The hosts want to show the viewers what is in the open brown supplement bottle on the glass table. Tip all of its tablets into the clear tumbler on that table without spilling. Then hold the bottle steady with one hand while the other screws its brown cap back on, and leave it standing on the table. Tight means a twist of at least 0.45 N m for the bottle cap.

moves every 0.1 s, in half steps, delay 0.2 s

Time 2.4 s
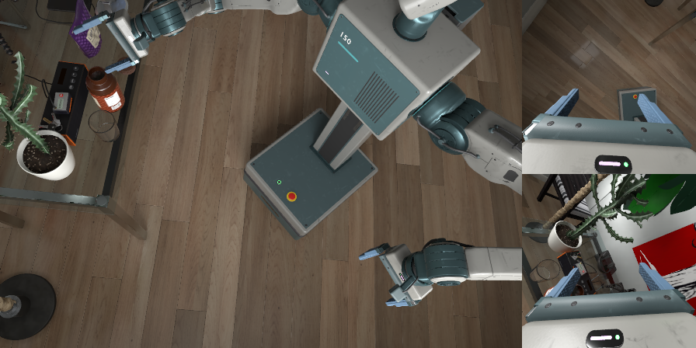C571 R415723398410536476457422546110e490756480 L596731263475596491449495586110e698658272

R517624523429562480500
R525618526434560483500
R530610524439558486500
R533600523446554490500
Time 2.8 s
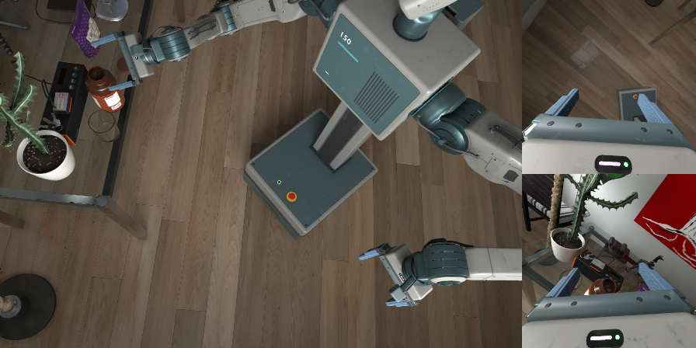C571 R417743401409540491472454584110e503770472 L596731263475596491449495586110e698658272

R534592524452550491500
R535582523457544494500
R534570522464540495500
R531560518469534498500
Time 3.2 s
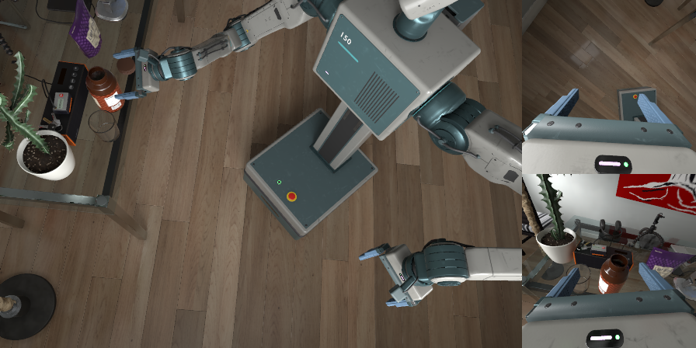C571 R422758404410544505496481598110e515780466 L596731263475596491449495586110e698658272

R528548516475528500500
R523538513480522498500
R516524509487516499500
R509514508
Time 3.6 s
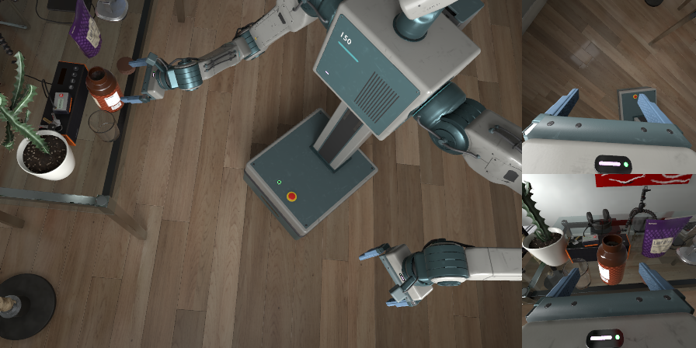C571 R427767407412546513513497599110e523784463 L596731263475596491449495586110e698658272

R504506505
hold
hold
hold
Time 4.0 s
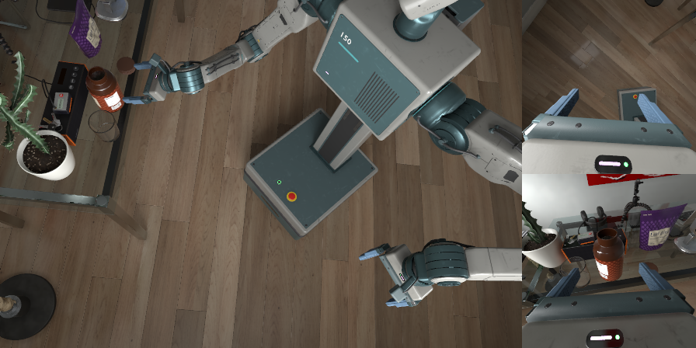C571 R428769407413547515517500599110e524785463 L596731263475596491449495586110e698658272

hold
hold
R501496503
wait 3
R494504503500500507500
R485514505502500517500
R472526509504502530500
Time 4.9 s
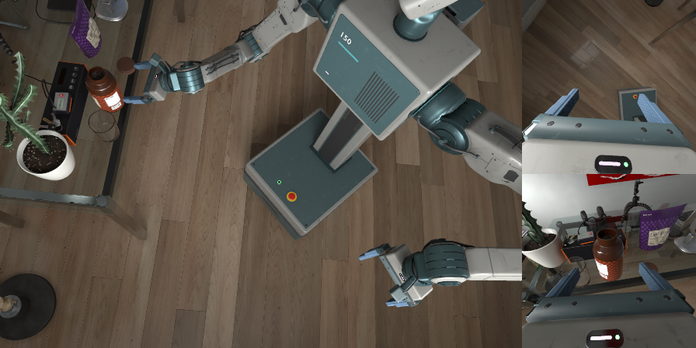C571 R428769407413547515517500599110e524785463 L596731263475596491449495586110e698658272

R464532511506502538500
R455538511507502543500
R447540511508500546500
R428536514507498536500
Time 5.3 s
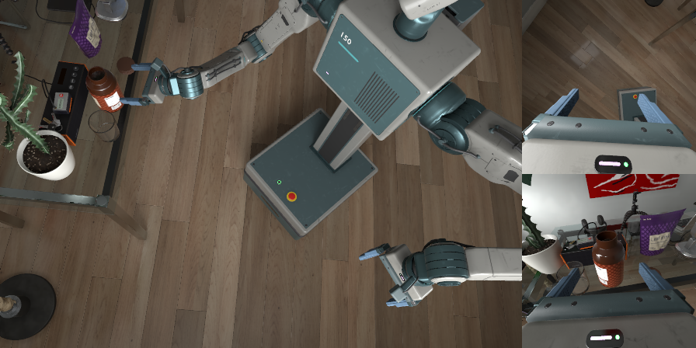C571 R423773409407532517518500598110e530787463 L596731263475596491449495586110e698658272

R411530518505498524500
R407520518502498513500
R414514518
R428508517
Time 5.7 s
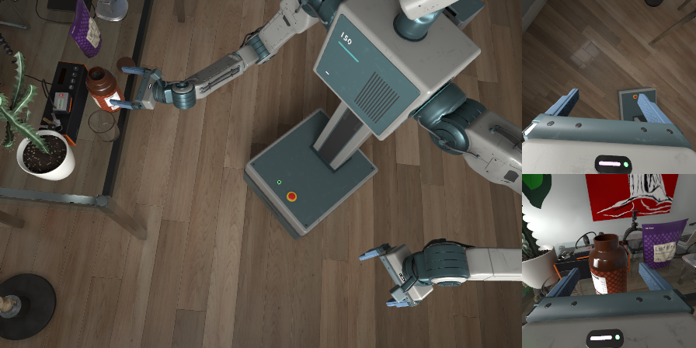C571 R413778410403515518518500598110e530787463 L596731263475596491449495586110e698658272

R442504513
R462502510
R478498506
hold
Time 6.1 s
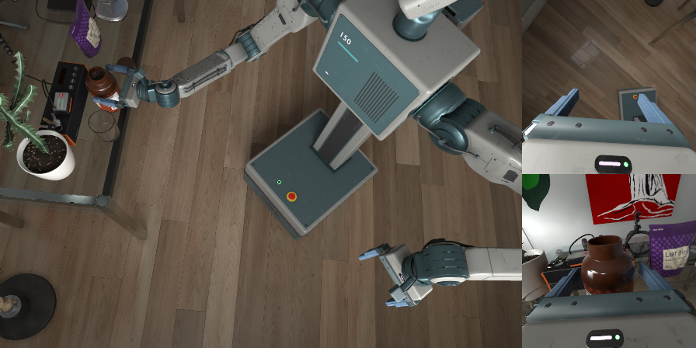C571 R400781413402512517518500598110e520783463 L596731263475596491449495586110e698658272

R499498502500500500460
R502498501500500500460
R502498501500500500460
hold
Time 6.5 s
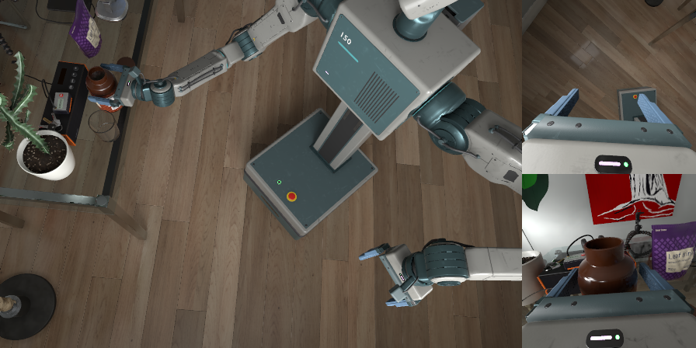C571 R398781413402512517518500598110e519783463 L596731263475596491449495586110e698658272

hold
R501498503500500500460
R501498503500500500490
R501498503500500500490
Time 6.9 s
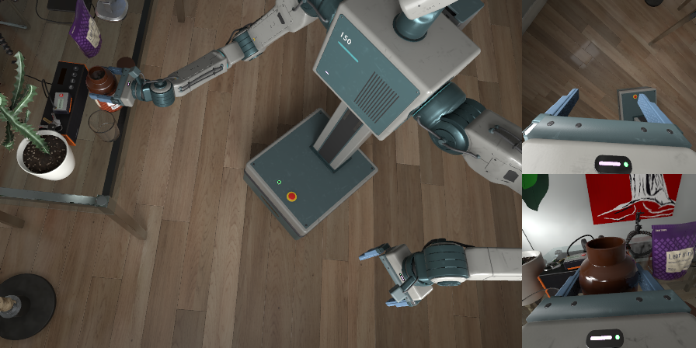C571 R398781413402512517518500598089e519783463 L596731263475596491449495586110e698658272

R501498503500500500490
hold
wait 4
R502476501
R502456501503500499500
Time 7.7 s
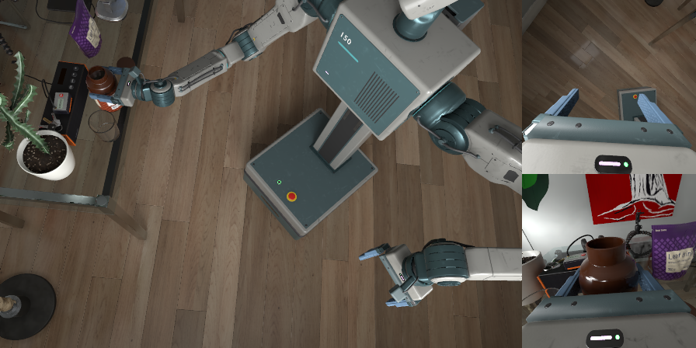C571 R398781413402512517518500598089e519783463 L596731263475596491449495586110e698658272

R501440498514498499500
R499442497526494499500
R500458496535492499500
R501478494540492498500
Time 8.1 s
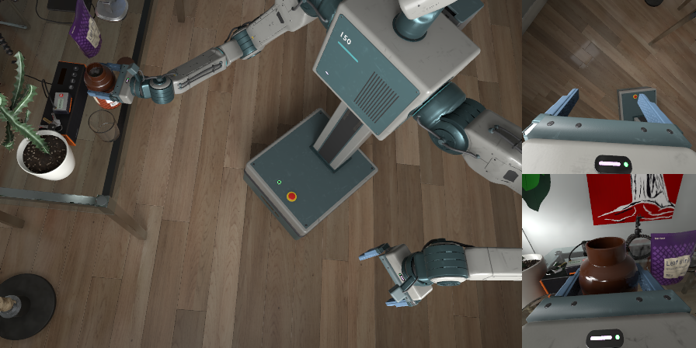C571 R398774413402512517516494598089e517782464 L596731263475596491449495586110e698658272

R502492492542492499500
R500498491545490498500
R500500491545490498500
R500500493545490498500
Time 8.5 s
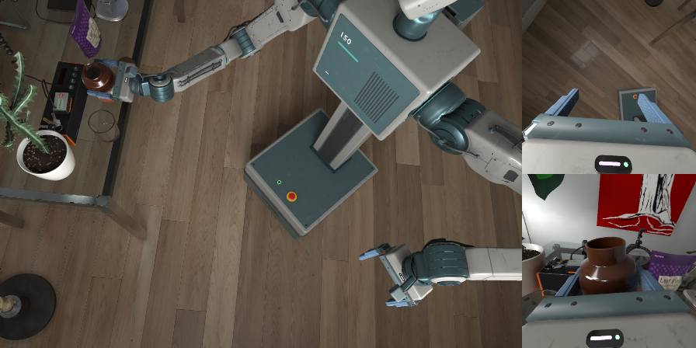C571 R398771411402509515512471595089e517782464 L596731263475596491449495586110e698658272

R501502494545490498500
R501502494545490498500
R501504494545490498500
R501504494546490496500
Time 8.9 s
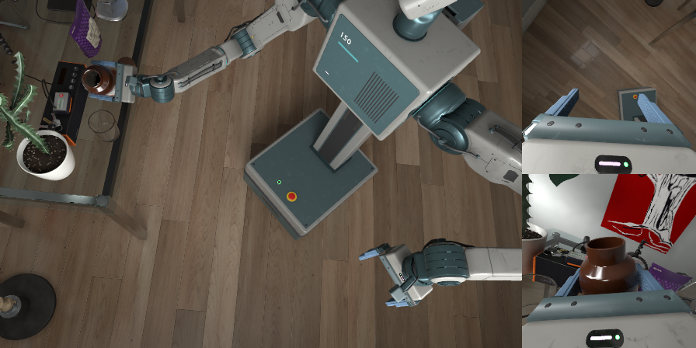C571 R398772410401507512507451587089e518782464 L596731263475596491449495586110e698658272

R502506492546490496500
R502506492545490498500
R502506492545490498500
R501504494542492499500
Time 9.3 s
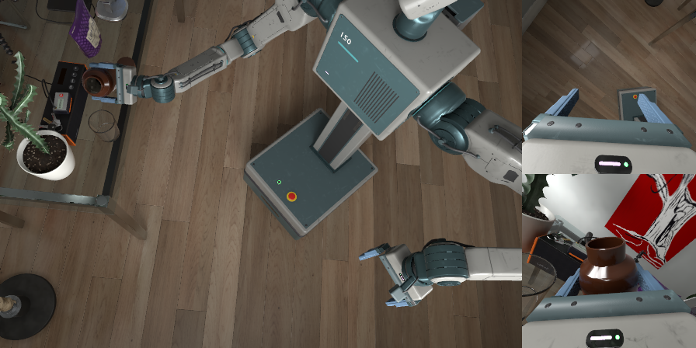C571 R398773409400506508501428570089e519782465 L596731263475596491449495586110e698658272

R500504496536492498500
R500502496526494499500
R501500498516496500500
hold
